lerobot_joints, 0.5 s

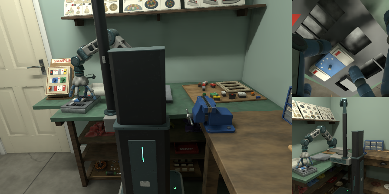R joints -9 -72 38 88 0 50 -90, 295 482 73, 1 7 -100, -99 15 0, 49, tips 0 -33 156, 97 0 156, 0 35 157, -98 0 156. Torso joints 579. Base. Camera -894 -99 539, 92 10 -37, 8 -100 -6
{"j1.pos": -8.7, "j2.pos": -72.5, "j3.pos": 38.4, "j4.pos": 87.8, "j5.pos": -0.1, "j6.pos": 49.7, "j7.pos": -90.0, "grip.pos": 30, "thumb_x.pos": 0.0, "thumb_y.pos": -33.1, "thumb_z.pos": 156.1, "index_x.pos": 97.2, "index_y.pos": 0.0, "index_z.pos": 155.7, "middle_x.pos": 0.0, "middle_y.pos": 34.7, "middle_z.pos": 156.5, "ring_x.pos": -97.9, "ring_y.pos": 0.0, "ring_z.pos": 155.7, "t1.pos": 579.4, "forward.pos": 0.0, "left.pos": 0.0, "turn_left.pos": 0.0}

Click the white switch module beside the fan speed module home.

{"j1.pos": -8.0, "j2.pos": -69.7, "j3.pos": 40.1, "j4.pos": 86.5, "j5.pos": -0.6, "j6.pos": 49.5, "j7.pos": -93.0, "grip.pos": 33, "thumb_x.pos": 0.0, "thumb_y.pos": -36.3, "thumb_z.pos": 157.7, "index_x.pos": 122.6, "index_y.pos": 0.0, "index_z.pos": 139.0, "middle_x.pos": 0.0, "middle_y.pos": 36.4, "middle_z.pos": 157.0, "ring_x.pos": -122.7, "ring_y.pos": 0.0, "ring_z.pos": 139.1, "t1.pos": 579.4, "forward.pos": 0.0, "left.pos": 0.0, "turn_left.pos": 0.0}
